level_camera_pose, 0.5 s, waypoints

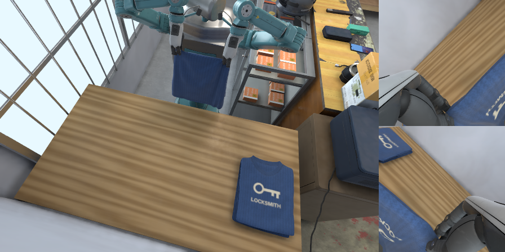R -26 639 754, 6 98 21, -26 22 -94, 2, tips 20 31 125, 22 50 125, 5 46 125. L 193 638 695, 6 98 21, 25 -22 94, 1, tips 14 -33 124, 21 -48 125, 3 -50 126. Base. Camera 1045, 4 87 49, 100 -4 0
R494660439506598521474522406002t500500500i500500500m500500500 L548660424506598521525478594001t500500500i500500500m500500500 B500500500

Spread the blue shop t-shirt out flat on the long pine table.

R489669447507596527477528407000t500542480i495472484m501487492 L544669433507596528523471593000t507458479i496526485m502514492
